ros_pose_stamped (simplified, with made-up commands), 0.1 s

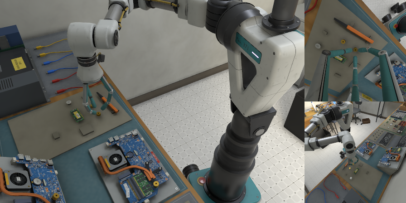R 504 -215 44, 0 0 -100, -40 91 0, 24, tips 0 -18 200, 16 9 199, -16 9 200. Base. Camera 492 487 694, -20 -71 -68, -96 28 0
pose: {position: {x: 0.5041, y: -0.2152, z: 0.0442}, orientation: {x: -0.207, y: 0.978, z: 0.002, w: 0.003}}
gripper: {position: 0.0242}
thumb: {thumb_x: 0.0000, thumb_y: -0.0184, thumb_z: 0.1996}
index: {index_x: 0.0161, index_y: 0.0093, index_z: 0.1992}
middle: {middle_x: -0.0161, middle_y: 0.0091, middle_z: 0.1999}
base: {forward: 0.0000, left: 0.0000, turn_left: 0.000}

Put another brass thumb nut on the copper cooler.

pose: {position: {x: 0.5041, y: -0.2153, z: 0.0421}, orientation: {x: -0.207, y: 0.978, z: 0.000, w: 0.003}}
gripper: {position: 0.0241}
thumb: {thumb_x: 0.0000, thumb_y: -0.0186, thumb_z: 0.1996}
index: {index_x: 0.0162, index_y: 0.0093, index_z: 0.1991}
middle: {middle_x: -0.0162, middle_y: 0.0091, middle_z: 0.1998}
base: {forward: 0.0001, left: 0.0000, turn_left: 0.000}
